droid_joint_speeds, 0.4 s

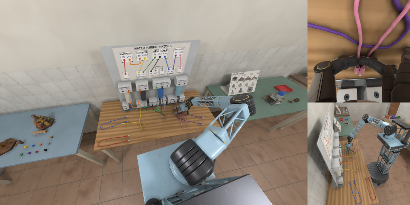R joints 72 87 47 94 -94 32 -59, 655 -375 804, 27 5 -96, 10 99 8, 0, tips 0 -11 156, 30 117 164, 0 8 159, -30 105 172. Torso joints 741. Base. Head -16 50. Camera 14 182 1888, 62 -18 -77, -28 -96 0

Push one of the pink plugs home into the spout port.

[0.03, -0.09, 0.02, 0.06, 0.04, 0.00, 0.03, 1.00, 0.000, 0.000, 0.000, 0.000, -0.003, 0.002, 0.000, 0.000, 0.000, 0.000, -0.012, 0.006, 0.000, 0.000, 0.000, 0.000, 0.00, 0.00]
